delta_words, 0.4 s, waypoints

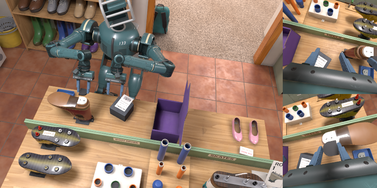R -274 1192 866, -7 84 -53, -99 1 15, 46. L -91 1176 844, -9 85 -52, -99 -1 16, 63. Base. Camera 1456, 4 81 58, 100 -5 0

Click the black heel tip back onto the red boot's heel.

R right 3 tipaway 0 close 9 L right 4 tipaway 0 B500500500
